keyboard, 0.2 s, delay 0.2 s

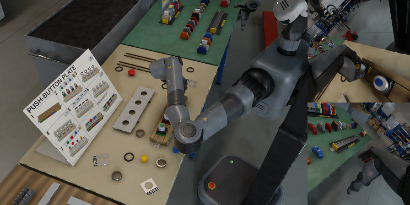R 509 838 1495, 0 100 0, 12 0 99, 96, tips 17 -13 122, 29 106 123, 6 107 125, -18 107 121. L 112 923 984, 0 100 0, -77 0 -64, 22, tips 17 -26 123, 25 -64 125, 6 -65 125, -14 -42 57. Base. Camera 991, 0 71 71, 100 0 0

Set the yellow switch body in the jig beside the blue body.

L> d1 r2 z4 thumb 0 2 0 index 0 -2 0 middle 0 -2 0
